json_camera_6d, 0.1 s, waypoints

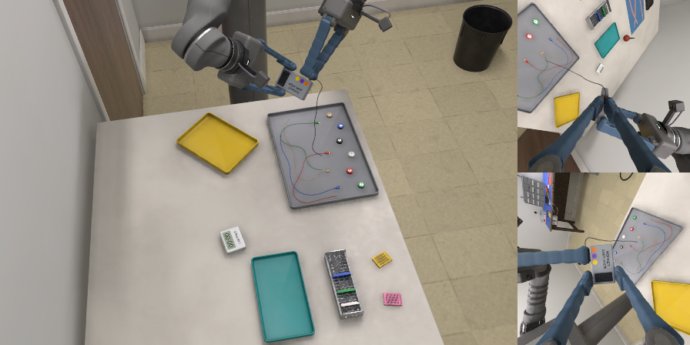R 51 -207 1096, 64 11 76, -40 89 21, 44. L 110 -216 1078, -47 85 25, -47 0 -88, 2. Camera 1061, -3 -61 -80
{"right": {"position": [0.051, -0.207, 1.096], "rotation": [0.656, 0.435, -0.617, -0.396, 0.894, 0.210], "gripper": 0.044}, "left": {"position": [0.110, -0.216, 1.078], "rotation": [0.751, 0.530, -0.394, -0.466, 0.004, -0.885], "gripper": 0.002}}

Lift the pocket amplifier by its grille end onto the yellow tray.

{"right": {"position": [0.051, -0.208, 1.096], "rotation": [0.659, 0.428, -0.619, -0.390, 0.898, 0.206], "gripper": 0.030}, "left": {"position": [0.110, -0.214, 1.079], "rotation": [0.736, 0.552, -0.392, -0.468, -0.003, -0.884], "gripper": 0.000}}
